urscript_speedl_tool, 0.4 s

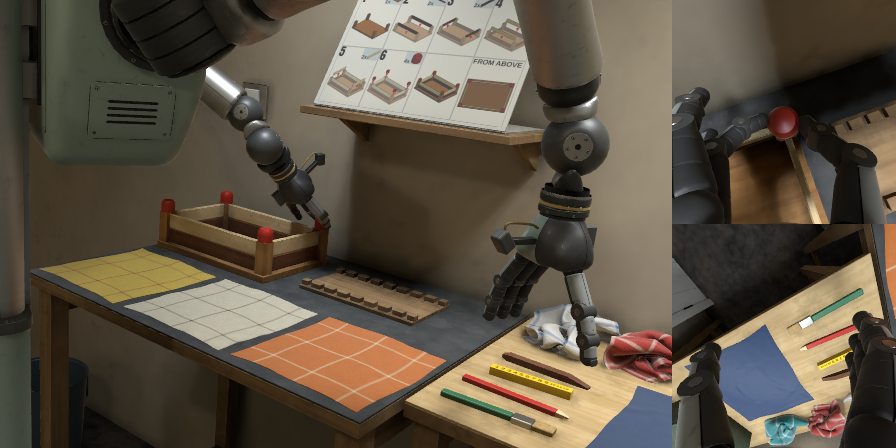R 290 312 825, 0 100 0, -47 0 88, 126, tips 0 -75 145, 23 74 147, 0 74 147, -23 74 147. L -2 371 1552, 55 73 41, 51 10 -86, 27, tips 0 22 144, 23 -78 145, 0 -23 146, -23 -78 145. Base. Camera 480, 2 24 97, 100 -9 0

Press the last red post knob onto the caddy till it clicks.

speedl(in_tool([0.000, 0.000, 0.000, 0.00, 0.00, 0.00]), a=5) # right
rq_move(0) # right
set_thumb([0.000, 0.000, 0.000]) # right
set_index([0.000, 0.000, 0.000]) # right
set_middle([0.000, 0.000, 0.000]) # right
set_ring([0.000, 0.000, 0.000]) # right
speedl(in_tool([0.001, 0.000, 0.000, 0.00, 0.00, 0.00]), a=5) # left
rq_move(194) # left
set_thumb([0.000, 0.011, 0.000]) # left
set_index([0.000, -0.002, -0.001]) # left
set_middle([0.000, -0.010, 0.000]) # left
set_ring([0.000, -0.003, -0.001]) # left
set_base([0.000, 0.000, 0.000])
